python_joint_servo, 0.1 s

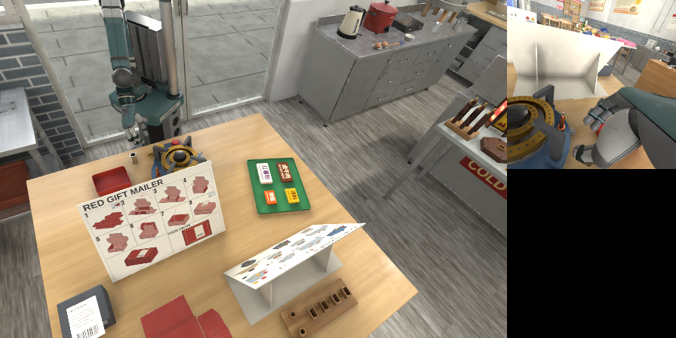R joints -43 -10 132 12 38, 370 332 168, -7 44 -90, 97 23 3, 34, tips 15 22 124, 23 71 125, 6 72 125. Torso joints 475. Base. Camera 980 984 1007, -63 -17 -76, -41 90 13
arm.servo_j([-0.747, -0.179, 2.304, 0.218, 0.665])
arm.gripper.move(0.034)
arm.move_thumb(0.015, 0.022, 0.124)
arm.move_index(0.023, 0.071, 0.125)
arm.move_middle(0.006, 0.072, 0.125)
torso.move(0.475)
base.move(0.000, 0.000, 0.000)

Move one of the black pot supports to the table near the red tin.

arm.servo_j([-0.773, -0.175, 2.330, 0.153, 0.816])
arm.move_middle(0.006, 0.071, 0.125)
